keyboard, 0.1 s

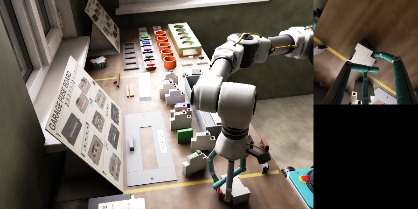R 158 643 520, 0 100 0, -96 0 -27, 53, tips 0 39 171, 27 13 201, -27 13 201. Base. Camera 666, -3 56 83, 100 6 0

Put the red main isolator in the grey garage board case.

> d4 r11 w1 x15
